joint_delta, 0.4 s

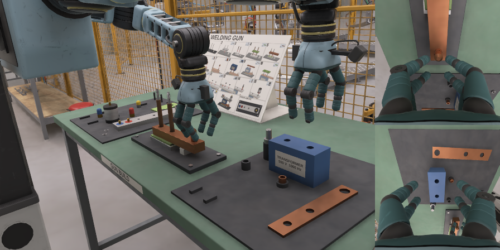R joints 80 77 -88 105 -94 83 27, 442 -384 165, 0 0 -100, -100 -1 0, 71, tips 18 -44 131, 19 44 131, -19 44 131, -19 -44 131. L joints 78 -8 -104 85 -101 77 95, 332 -128 81, 0 0 -100, 100 0 0, 28, tips 19 22 131, 19 -22 131, -19 -22 131, -19 22 131. Torso joints 804. Base. Camera -129 -778 381, 52 79 -33, 81 -58 -9

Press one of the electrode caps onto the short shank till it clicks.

R500500500500500500500501t500500500i500500500m500501500r500499500 L497506496502497496498488t500493499i500505500m500504500r500496500
